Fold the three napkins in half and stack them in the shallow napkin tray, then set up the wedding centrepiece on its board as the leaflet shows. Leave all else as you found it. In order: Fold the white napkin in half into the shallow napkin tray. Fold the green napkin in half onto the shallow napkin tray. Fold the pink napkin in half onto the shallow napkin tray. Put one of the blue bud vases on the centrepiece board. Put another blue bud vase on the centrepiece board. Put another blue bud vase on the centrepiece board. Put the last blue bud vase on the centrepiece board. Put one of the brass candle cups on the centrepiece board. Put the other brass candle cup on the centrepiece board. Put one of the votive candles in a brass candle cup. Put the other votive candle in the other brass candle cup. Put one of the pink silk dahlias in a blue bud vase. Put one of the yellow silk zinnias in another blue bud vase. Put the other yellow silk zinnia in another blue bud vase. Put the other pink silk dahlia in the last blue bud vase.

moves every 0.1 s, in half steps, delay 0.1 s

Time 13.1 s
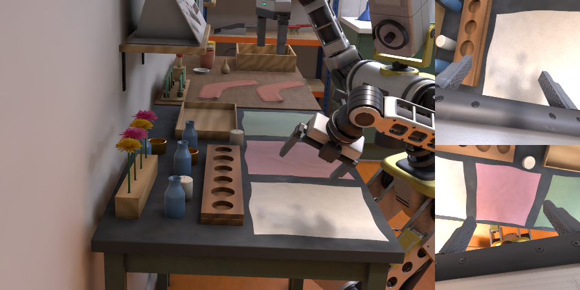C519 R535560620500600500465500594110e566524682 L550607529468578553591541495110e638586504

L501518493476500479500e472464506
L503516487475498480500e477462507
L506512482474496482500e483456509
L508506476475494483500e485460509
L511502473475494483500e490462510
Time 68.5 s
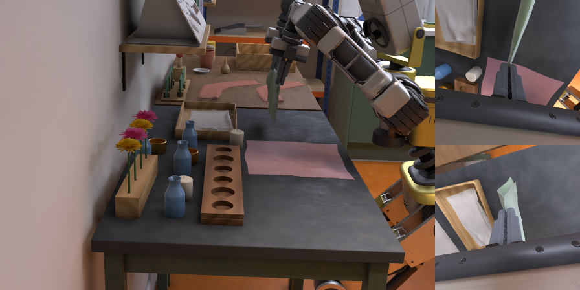C519 R548595723477597501597523499002e616565761 L547595670477597500597523499002e561541598

R464498494500500523500 L464498494500500523500
R461500495502500524500 L461498495500500526500
R458500495500500526500 L458500495500500526500
R457498494499500527500 L455500495500500526500
R455498495500500526500 L455498495500500526500
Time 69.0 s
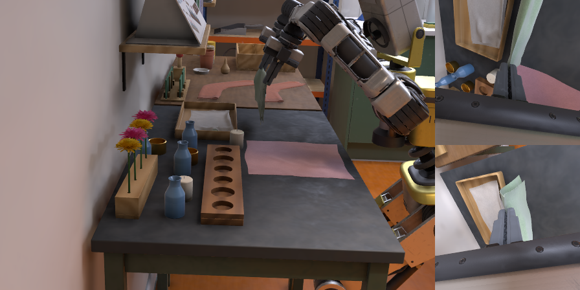C519 R537594721456590501590544499002e616567762 L537594668456590500590544499002e562539596

R454498494500500526500 L455498495500500526500
R452500496500498526500e500500500 L452500496502500524500
R454500497502498524500 L452500496502500524500
R452498496500500523500 L452500496500500523500
R452502496500500520500 L454500497500500520500
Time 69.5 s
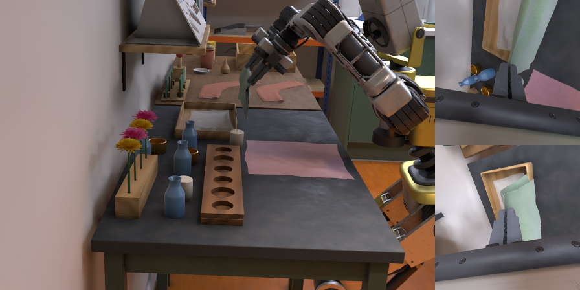C519 R525594720437578501578563500002e616568762 L524594667437578500578563500002e563537596

R453500499499500517500 L453500499500500516500
R456500498500500513500 L454500497500500513500
R456500498500500510500 L453502499500500510500e496504505
R452502500500500510500 L452504500501500508500e495506506
R447506499501500508500 L449504501501500508500
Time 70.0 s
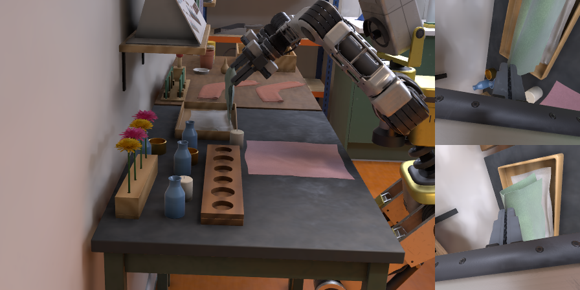C519 R512594719428569500569572500002e611567761 L511594666428569500569572500002e562539597

R444508500501500508500 L444506500501500508500
R443508501501500508500 L442508500501500508500
R443508501499500507500 L443510501499500507500
R443508501499500507500 L443510501499500507500
R444510500499500507500e466492481 L444510500499500507500
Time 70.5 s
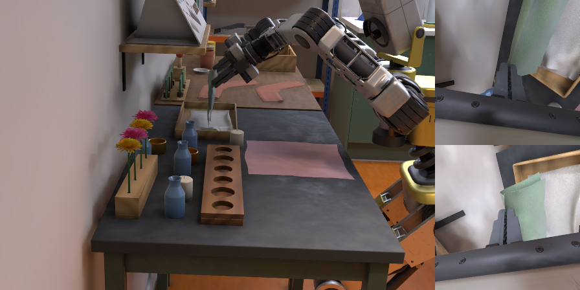C519 R497596719423564501564577500002e601566757 L496597666423564500564577500002e559543599

R447510499499500507500 L449510501499500507500
R452508500499500507500 L453508501501500506500
R458510502501500506500 L456510501502500504500
R463508502 L462508500501500506500
R469506501500500503500 L469506501
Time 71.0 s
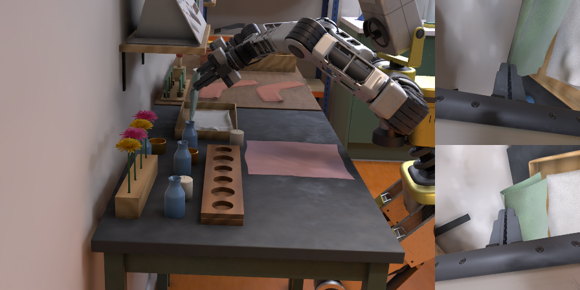C519 R484599720420560501560580500002e593566752 L483599666420560500560580500002e555550601

R479504501 L480504502
R487504500500500503500 L486504502
R494500501
hold
hold
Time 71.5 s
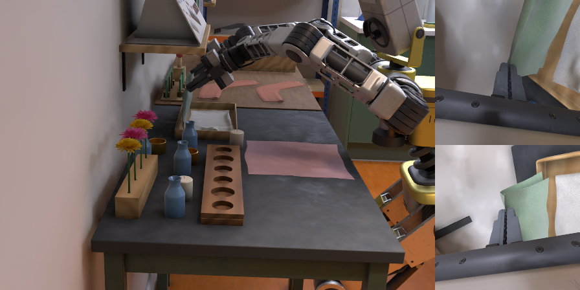C519 R479600720419558501558581500002e589566750 L479600667419559500559581500002e554553603

hold
hold
hold
hold
hold
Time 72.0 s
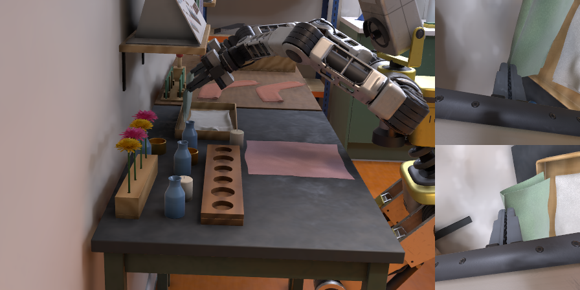C519 R479600720419558501558581500002e589566750 L479600667419559500559581500002e554553603

hold
R503504500 L503504500
R506510499500500497500 L506508499
R510516500498500496500 L510514500500500497500
R514518498498500496500 L513516500499500494500
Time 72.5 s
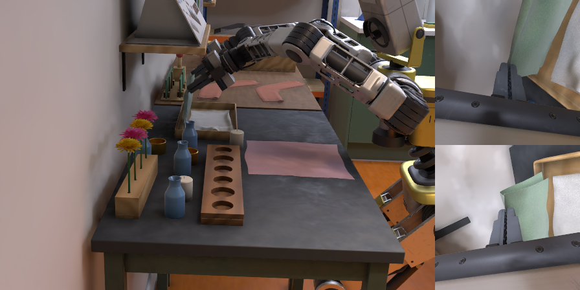C519 R480601720420559501559580500002e589567751 L480601667419559500559581500002e554553603

R516520500499500494500 L516518500499502494500
R516520500499500494500 L516520500499502494500
R517520498499500494500 L516520500499500494500
R518520499499500494500 L520520500499500494500
R520520500501500493500 L523520500501500493500
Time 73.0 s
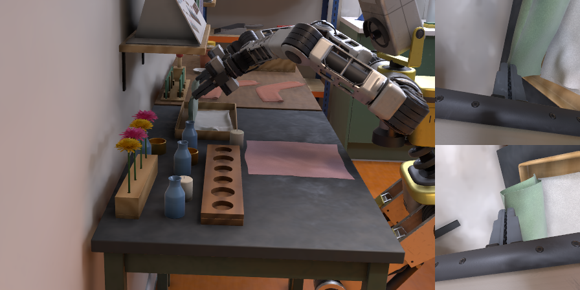C519 R484607719422563500563578499002e591568752 L484606666422563500563577499002e553553602

R522520502501500493500 L521520499501500493500
R523520500501500493500 L521520499501500493500
R523520500501500493500 L523520500499500492500
R521520499499500492500 L523520500499498492500
R521522499499500492500 L521522499499500492500
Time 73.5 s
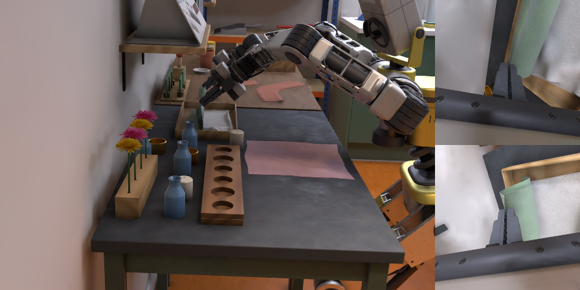C519 R490612720427568500568573499002e593569754 L490612666427568500568573499002e553553601

R523524500500500490500 L523522500500500490500
R524522501500500490500 L523522500500500490500
R523520500500500490500e506496502 L523522500500500490500
R524520498500500490500e506496502 L523522500500500490500
R522520497500500490500e506498502 L523520500500500490500
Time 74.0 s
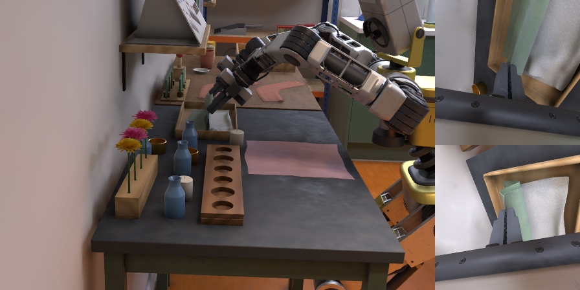C519 R496618720433574500574567499002e595570755 L496618666433575500575567499002e552554601

R520520500500500490500 L521518499499500492500e502498501
R520520500499500492500 L521520499499500492500
R521520499499500492500 L520520500499500492500
R521522499500500490500 L520520500500500490500
R520520500500500490500 L521520499500500490500
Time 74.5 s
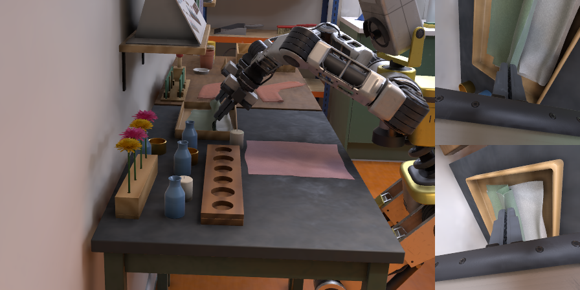C519 R502623719440580500580560499002e597570756 L502623666440580500580560499002e552555601

R520518500499500492500 L518518499499500492500
R517516501501500493500 L517516501501500493500
R513512500502500494500 L513512500499500494500
R508508499501500496500 L508508499501500496500
R503504500 L504504501
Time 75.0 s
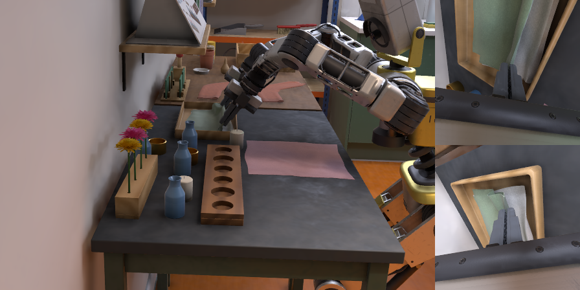C519 R507627719445584501584555499002e598571757 L506627666445584500584555499002e551556600

L500502500500500500500
hold
L500500500
R500500500500500500518 L500500500500500500518
R502498501 L502498501
